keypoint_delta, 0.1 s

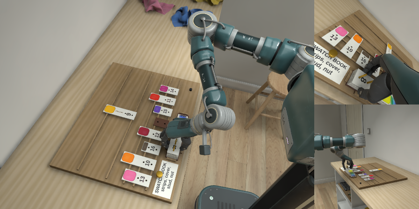R 116 759 473, 1 100 4, -96 0 27, 35, tips 15 21 124, 23 71 125, 7 71 126, -10 43 56, -22 41 51. Base. Camera 815, 6 75 65, 100 -7 0

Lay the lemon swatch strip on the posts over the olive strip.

R500501500485499503514499495t501516497i500493499m499492498r500500500l501499501
